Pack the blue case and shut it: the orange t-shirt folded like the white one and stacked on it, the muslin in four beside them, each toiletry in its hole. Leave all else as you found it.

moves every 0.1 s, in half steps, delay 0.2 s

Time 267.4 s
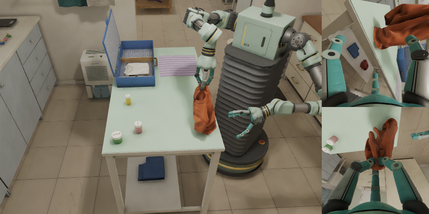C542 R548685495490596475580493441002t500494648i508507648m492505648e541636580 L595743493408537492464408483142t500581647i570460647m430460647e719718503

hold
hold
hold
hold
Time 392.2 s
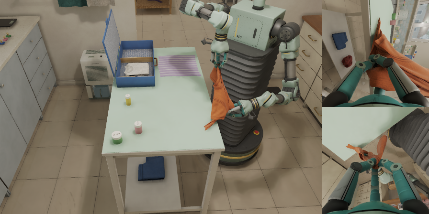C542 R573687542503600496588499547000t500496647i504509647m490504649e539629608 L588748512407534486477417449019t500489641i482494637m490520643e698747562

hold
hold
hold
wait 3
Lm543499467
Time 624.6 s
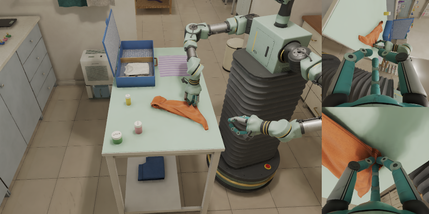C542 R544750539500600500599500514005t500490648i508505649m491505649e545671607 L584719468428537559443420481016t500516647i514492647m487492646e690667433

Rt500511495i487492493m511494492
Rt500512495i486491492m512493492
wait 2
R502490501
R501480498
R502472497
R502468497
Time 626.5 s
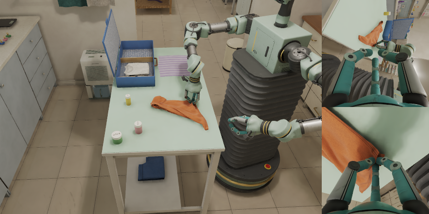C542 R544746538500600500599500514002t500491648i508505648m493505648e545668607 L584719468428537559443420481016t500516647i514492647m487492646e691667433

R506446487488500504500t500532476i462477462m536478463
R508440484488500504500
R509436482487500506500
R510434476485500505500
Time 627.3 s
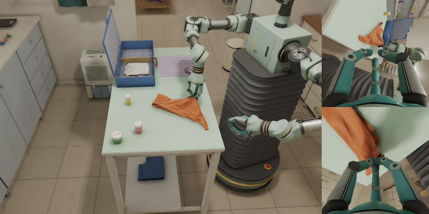C542 R546728532495599487599507513001t500492647i507505648m493505647e544660609 L584719468428537559443420481016t500516647i514492647m487492646e691667433

R519440451488498504500
R521442447488500504500
R524444442488500504500
R525446438488500504500
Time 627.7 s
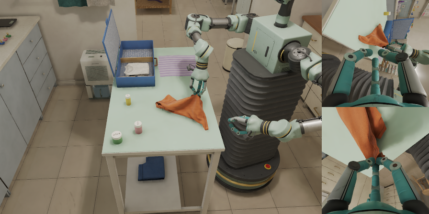C542 R548719524492598480599510513001t500492647i507505648m493505647e545656606 L584719468428537559443420481016t500516647i514492647m487492646e691667433

R527448434488500504500
R527454434490500505500
R528458433490500505500
R529464435490500505500
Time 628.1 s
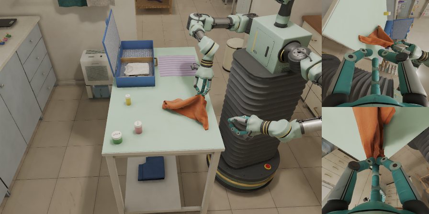C542 R552711513490596474598513512001t500492647i507505648m493505647e548652599 L584719468428537559443420481016t500516647i514492647m487492646e690667433

R527468437491500504500
R525472440491500504500
R524476442492500502500
R523480448492500502500
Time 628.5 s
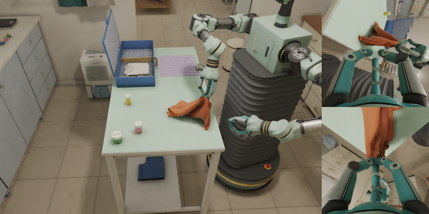C542 R556705502488594469598517511001t500492647i507505648m493505647e551649591 L584719468428537559443420481016t500516647i514492647m487492646e690667433

R521484454493500503500
R514488471
hold
R504496498
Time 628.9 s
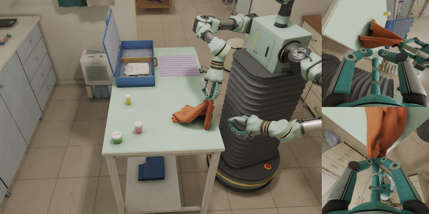C542 R559702493486593466598518511001t500492647i507505648m493505647e555649583 L584719468428537559443420481016t500516647i514492647m487492646e690667433

hold
hold
hold
hold
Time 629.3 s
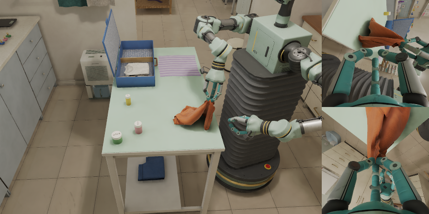C542 R559702491486593465598519511001t500492647i507505648m493505647e556648582 L584719468428537559443420482016t500516647i514492647m487492646e690667433

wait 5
R500496504
R497496505 B499499502
R494496506500502500500 B498498504
R491496506 B498498505
R490496508500504500500 B498498506
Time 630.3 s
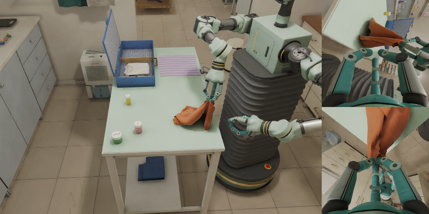C542 R559702491486593465598519511001t500492647i507505648m493505647e555648582 L584719468428537559443420481016t500516647i514492647m487492646e691667433

R486498508500504500500 B497497507
R484498507500504500500 B497497509
R480498509500506500500 B496497510
R478496510500506500500 B496496512
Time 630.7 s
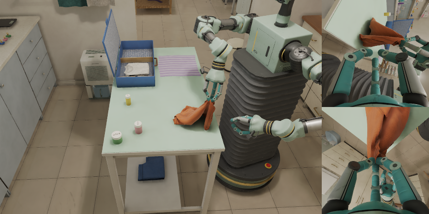C542 R560702491486593465598519511001t500492647i507505648m493505647e556648582 L587719468427537558444420480016t500516647i514492647m487492646e694667435

R476496511500506500500 B495495513
R473496514497506501500 B495495514
R470496514497508501500 B494495515
R468498513499508502500 B494494516
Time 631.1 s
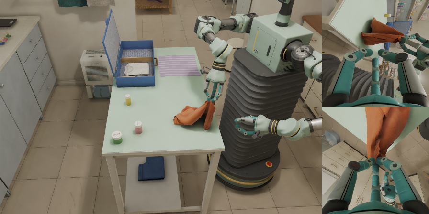C542 R560702491487593465598518511001t500492647i507505648m493505647e556648581 L592719467425537555444420478016t500516647i514492647m487492646e700667438

R465498514500510500500 B493494517
R463496514500510500500 B493494518
R460496515500510500500 B493493519
R460496515500510500500 B493492520
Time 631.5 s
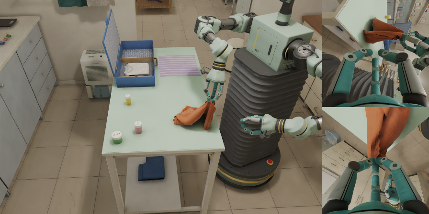C542 R560702491486593465598519511001t500492647i507505648m493505647e556649582 L599719467423537551445420476016t500516647i514492647m487492646e708667443

R456498517500510500500 L501496503 B492492521
R453496518500510500500 B492493522
R453496518499512502500 B491492522
R453496518499512502500t500532476 B491492523
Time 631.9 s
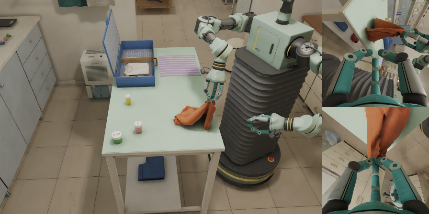C542 R560702491487593465598518511001t500492647i507505648m493505647e557649582 L608719468420537547447420472016t500516647i514492647m487492646e718667450

R451496519499512502500 B491491524
R450496520500512500500 B491491524
R448498519500512500500 B491491524
R447498521500514500500 B491491525
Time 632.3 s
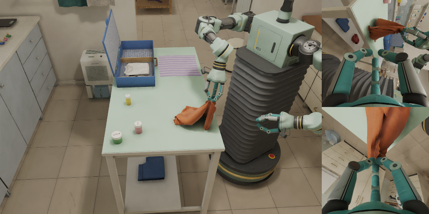C542 R561702491486593465597519512001t500492647i507505648m493505647e557649582 L618719469417537541449420469016t500516647i514492647m487492646e729667459

R446498518500514500500 B491491526
R446496518500514500500 B490491526
R445496520500512500500 B490491525
R446496523499512502500 B490491525
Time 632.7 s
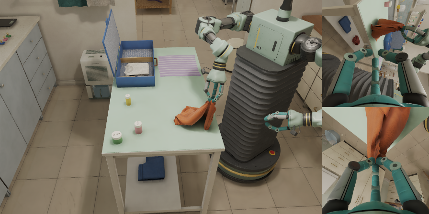C542 R561702491486593465598519512001t500492647i507505648m493505647e557649581 L629719471414537535451420465016t500516647i514492647m487492646e739667469

R446496523499512502500 B490491526
R445498520500514500500 B490491526
R445496520500514500500 B491490526
R446498518500514500500 B491490525
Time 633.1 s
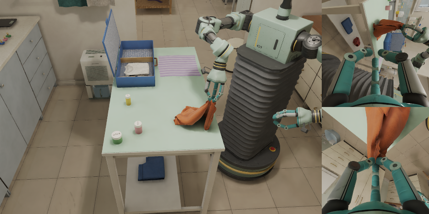C542 R561702491486593465597519512001t500492647i507505648m493505647e558649581 L640719474411537528454420462016t500516647i514492647m487492646e750667480

R445498520498514499500 B491491525
R445498520498514499500 B490492524
R448496519500512500500 B491491524
R451496519499512502500 B491491524
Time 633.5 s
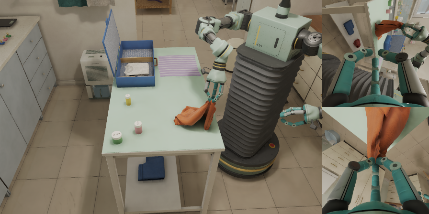C542 R561702491487593465598518512001t500492647i507505648m493505647e558650581 L649719478410537521457420458016t500516647i514492647m487492646e759667492

R450496520499512502500 B491492524
R451498519500512500500 B491492523
R453496518500512500500 B492492522
R453496518500510500500 B492492521
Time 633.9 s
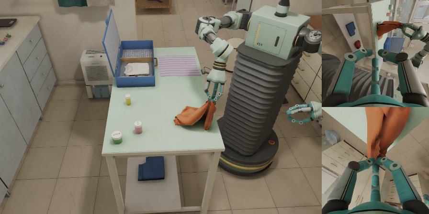C542 R561702491486593465598519512001t500492647i507505648m493505647e557650581 L659719482408537515460420455016t500516647i514492647m487492646e768667504

R454496516500510500500 B492493520
R457498516500510500500 B493493519
R460496515500510500500 B493493519
R460498515500510500500 B493494518
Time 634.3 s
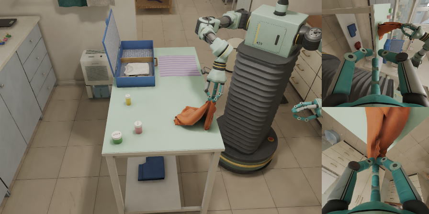C542 R561702491487593465598518512001t500492647i507505648m493505647e557650581 L667719486408537509463420453016t500516647i514492647m487492646e774667515

R463496514499508502500 B494494516
R465496514499508502500 B495495515
R468496510500508500500 B495495515
R469498511500508500500 B495495513
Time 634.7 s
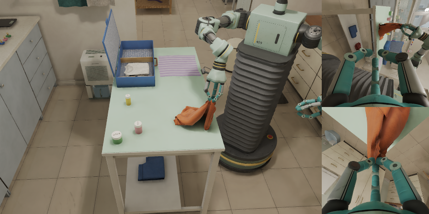C542 R561702491486593465598519512001t500492647i507505648m493505647e557650581 L673719490407537505465420451016t500516647i514492647m487492646e779667524

R475498510500506500500 B495495512
R475496513498506499500 B496496511
R479496511 B496497509
R483498508500504500500 B497498508
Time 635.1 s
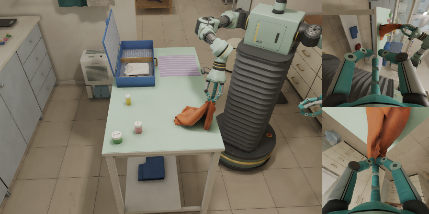C542 R561702491486593465598519511001t500492647i507505648m493505647e557650581 L678719493407537501467420450016t500516647i514492647m487492646e782667532

R484498507500504500500 B497498507
R487498506 B498498506
R489496507 B499498504
R491496506
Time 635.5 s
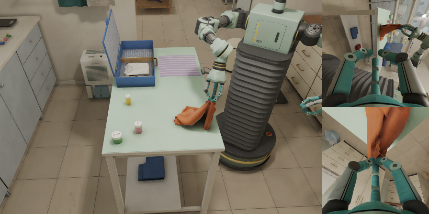C542 R561702490486593465598518511001t500492647i507505648m493505647e557650581 L681719494407537499469420449016t500516647i514492647m487492646e784667536

hold
R498498503
hold
hold
